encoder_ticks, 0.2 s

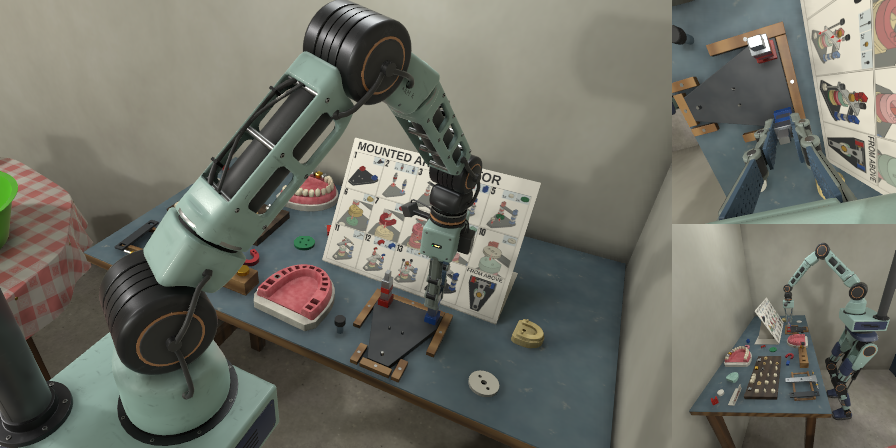R joints 30 42 10 98 -9 41 -105, 511 -196 919, 0 1 -100, 100 0 0, 21. Torso joints 417. Base. Camera -239 -367 1586, 73 39 -56, 47 -88 1
2388,2522,2162,3159,1940,2519,851,21,417,0,0,2048

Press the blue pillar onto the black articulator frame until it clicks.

2388,2521,2162,3160,1940,2518,852,12,417,0,0,2048
